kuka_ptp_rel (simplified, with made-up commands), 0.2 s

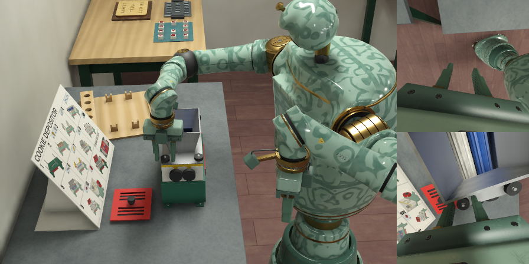R joints 85 33 -76 102 -142 123 136, 478 -137 167, 0 -1 -100, -93 38 0, 37. L joints 169 78 -134 130 164 -129 65, 312 348 327, -1 1 -100, -52 -85 0, 42. Torso joints 326. Base. Camera 733 1143 1125, -23 -80 -56, -96 29 -2

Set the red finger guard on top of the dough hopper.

R: PTP_REL {A1 3.13, A2 -0.34, A3 0.11, A4 -0.95, A5 1.53, A6 2.08, A7 -1.93}
